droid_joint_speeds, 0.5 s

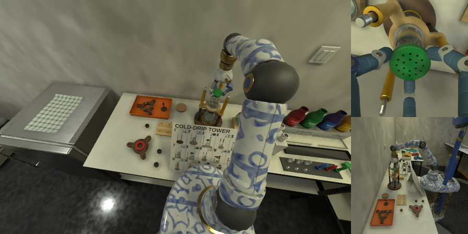R joints 3 31 6 76 -4 74 -69, 584 9 281, 0 0 -100, 30 95 0, 51, tips 0 -33 146, 30 17 146, -28 16 146. Torso joints 579. Base. Head 8 53. Camera 14 161 775, 59 8 -80, 14 -99 0

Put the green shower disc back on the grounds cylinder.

[0.00, 0.02, 0.00, 0.06, 0.00, -0.09, 0.00, 0.75, 0.000, 0.000, 0.000, 0.000, 0.000, 0.000, 0.000, 0.000, 0.000, 0.000, 0.000, 0.000, 0.000, 0.00, 0.00]
